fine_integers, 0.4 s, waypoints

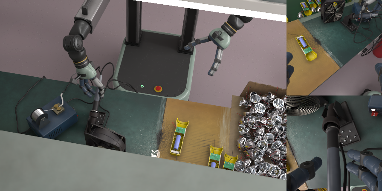R 738 -160 132, 25 37 -90, -33 -84 -43, 39, tips 0 -28 145, 12 29 146, -12 27 146. L 583 233 261, 52 -56 -65, -67 -73 9, 126, tips 0 75 145, 12 -74 147, -12 -74 147. Camera 1674 166 1501, -57 -8 -81, -18 98 3
73839,-16009,13178,-26528,5409,-2412,3908,0,-2818,14549,1152,2878,14620,-1151,2722,14642,58322,23253,26132,23964,-8739,10456,12610,0,7516,14543,1152,-7410,14652,-1152,-7410,14652

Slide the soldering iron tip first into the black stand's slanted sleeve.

73840,-15998,13172,-26530,5408,-2414,2558,0,-2041,14541,1152,2258,14616,-1151,1956,14642,58342,23256,26128,23964,-8741,10459,12610,0,7516,14544,1151,-7410,14652,-1152,-7410,14652
